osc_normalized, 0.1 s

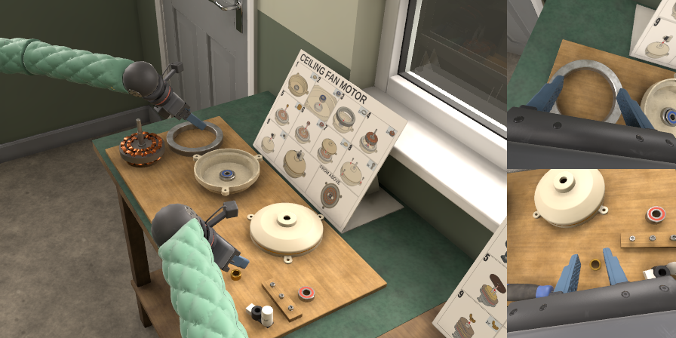R 654 -176 72, 63 12 -77, 20 -98 0, 37. L 800 339 91, 65 3 -76, 4 -100 0, 85. Base. Camera 259 -941 936, 40 70 -60, 87 -50 0

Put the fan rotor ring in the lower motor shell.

[0.000, 0.000, 0.000, 0.000, 0.000, 0.000, 0.33, 0.000, 0.001, -0.026, 0.000, 0.000, 0.000, -0.55, 0.000, 0.000, 0.000]
